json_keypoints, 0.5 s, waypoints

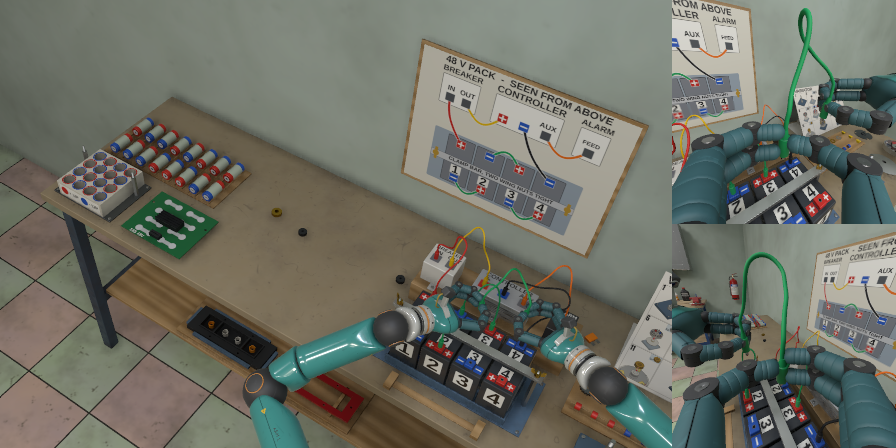R 612 -38 359, 66 73 -14, 75 -66 9, 3, tips 0 -12 129, 12 7 130, -12 8 131. L 611 48 347, 67 -73 -15, -74 -67 -2, 3, tips 0 11 130, 12 -8 130, -12 -11 131. Base. Camera -419 133 1603, 66 16 -73, 29 -95 5
{"right": {"points": [532.0, -126.3, 375.9, 603.2, -30.6, 358.0, 620.4, -45.8, 360.1], "thumb": [0.0, -12.3, 128.7], "index": [11.5, 7.5, 130.5], "middle": [-11.5, 8.3, 130.9]}, "left": {"points": [530.8, 135.6, 365.2, 601.9, 40.0, 346.9, 619.3, 55.7, 347.4], "thumb": [0.0, 11.4, 129.8], "index": [11.5, -7.5, 130.0], "middle": [-11.5, -10.7, 131.2]}, "base": [0.0, 0.0, 0.000]}

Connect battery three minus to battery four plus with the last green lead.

{"right": {"points": [503.4, -119.1, 257.6, 578.2, -32.0, 221.2, 592.5, -45.9, 222.9], "thumb": [0.0, 9.2, 111.9], "index": [11.5, -11.7, 116.8], "middle": [-11.5, -12.8, 116.6]}, "left": {"points": [504.0, 95.0, 244.7, 595.9, 21.4, 219.6, 607.0, 38.0, 219.8], "thumb": [0.0, -11.1, 111.0], "index": [11.5, 10.3, 117.7], "middle": [-11.5, 11.1, 116.9]}, "base": [0.1, -0.1, 0.000]}
